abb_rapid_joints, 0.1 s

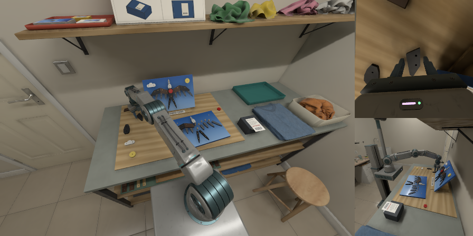R joints -21 73 3 36 -3 72 -8, 726 261 859, -1 0 -100, 50 -87 0, 51. Torso joints 532. Base. Head -14 47. Camera 1 130 1543, 66 -17 -73, -25 -97 0
MoveAbsJ [-20.6,72.7,2.6,36.1,-2.5,71.7,-7.9], vmax, fine, tool0;
g_MoveTo 50.7;
Set_torso [532.0];
Set_base [0.0,0.0,0.0];
Set_head [-14.5,47.1];

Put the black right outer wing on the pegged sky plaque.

MoveAbsJ [-20.6,73.2,2.6,36.0,-2.6,71.3,-7.8], vmax, fine, tool0;
Set_head [-14.4,47.1];
